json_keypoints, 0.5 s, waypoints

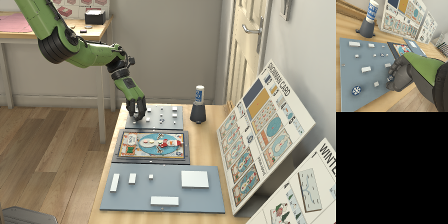R 270 -482 15, 0 1 -100, -51 -86 0, 25, tips 15 27 125, 24 67 126, 6 67 125, -10 40 66. Base. Camera -871 -947 645, 86 26 -45, 30 -95 2
{"arm": {"points": [270.4, -483.0, 135.1, 281.6, -463.1, 15.2, 258.7, -501.6, 15.0], "thumb": [15.2, 26.8, 124.7], "index": [23.7, 66.6, 125.5], "middle": [6.4, 66.7, 124.9], "ring": [-9.8, 40.0, 66.0]}, "base": [0.0, 0.0, 0.000]}

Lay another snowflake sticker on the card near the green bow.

{"arm": {"points": [270.6, -483.5, 134.6, 278.2, -469.4, 14.6, 262.2, -496.3, 14.5], "thumb": [14.9, 34.3, 124.8], "index": [23.7, 58.4, 125.6], "middle": [6.4, 59.5, 125.4], "ring": [-9.9, 39.9, 65.6]}}
